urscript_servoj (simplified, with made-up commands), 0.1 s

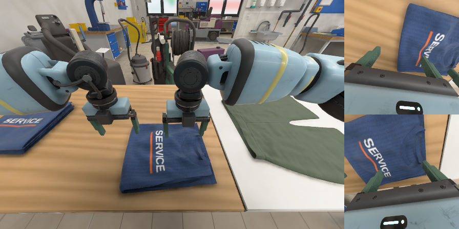R joints 135 20 -93 102 103 -89 78, 464 -41 130, 0 0 -100, 5 -100 0, 106. L joints 131 43 -88 111 -80 95 -108, 475 181 129, 1 -1 -100, 5 -100 1, 108. Torso joints 347. Base. Head 0 42. Camera 217 0 435, 74 0 -67, 0 -100 0
right: servoj([2.3604, 0.3562, -1.6209, 1.7813, 1.7986, -1.5607, 1.3685])
right: rq_move(9)
left: servoj([2.2854, 0.7460, -1.5421, 1.9363, -1.4049, 1.6513, -1.8920])
left: rq_move(5)
set_torso([0.347])
set_base([0.000, 0.000, 0.0000])
set_head([-0.0013, 0.7335])

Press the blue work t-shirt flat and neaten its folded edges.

right: servoj([2.3603, 0.3789, -1.6099, 1.8598, 1.8002, -1.5503, 1.4254])
right: rq_move(29)
left: servoj([2.2777, 0.6896, -1.5441, 1.8602, -1.4166, 1.6534, -1.9122])
left: rq_move(21)
set_base([0.000, 0.000, 0.0002])
